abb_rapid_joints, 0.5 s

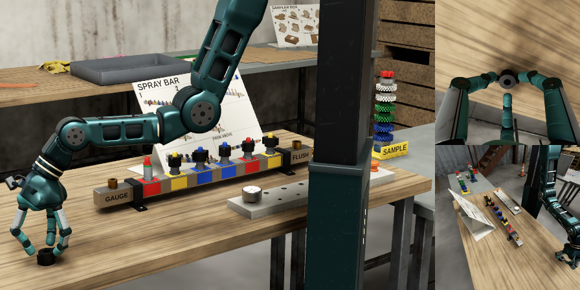R joints -36 17 74 7 -51 169, 447 284 39, 0 0 -100, -71 -71 0, 46, tips 0 -31 153, 27 16 153, -27 16 152. Torso joints 823. Base. Camera -281 1443 647, 28 -92 -28, -96 -29 0
MoveAbsJ [-36.5,16.8,74.0,6.9,-51.2,169.1], vmax, fine, tool0;
g_MoveTo 45.7;
Set_thumb [0.0,-31.0,152.7];
Set_index [26.9,15.5,152.7];
Set_middle [-27.2,15.7,152.2];
Set_torso [823.4];
Set_base [0.0,0.0,0.0];

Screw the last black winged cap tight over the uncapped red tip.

MoveAbsJ [-36.5,17.4,69.1,7.4,-46.9,168.4], vmax, fine, tool0;
g_MoveTo 13.4;
Set_thumb [0.0,-9.5,146.3];
Set_index [3.1,1.9,142.9];
Set_middle [-4.3,2.3,143.5];
Set_base [0.1,0.0,0.0];
